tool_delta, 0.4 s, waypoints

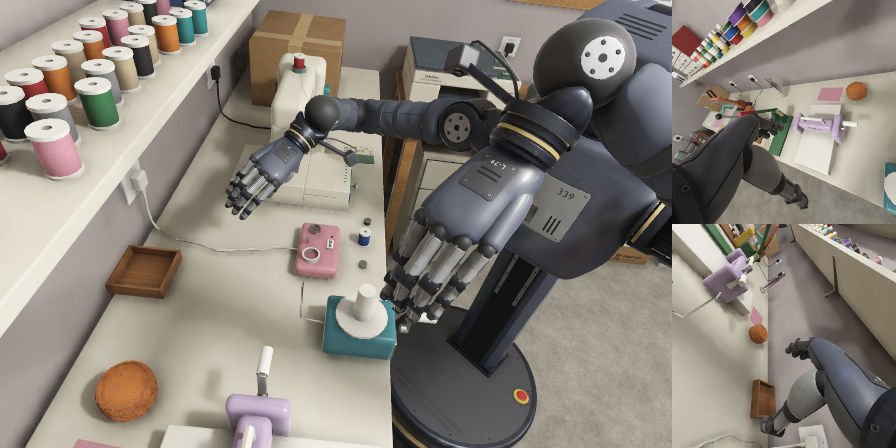R -109 529 620, -50 86 -11, -32 -30 -90, 96, tips 15 -12 121, 21 108 122, 4 110 122, -13 113 118, -28 107 100. L 128 307 278, 0 100 0, 75 0 66, 96, tips 15 12 123, 21 -106 124, 4 -106 125, -13 -107 122, -28 -104 102. Camera 1506, 6 68 73, 100 -9 0

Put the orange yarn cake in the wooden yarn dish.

R515621612490462458500t500493498i500504499m500501500r500500500l499504497 L500500500
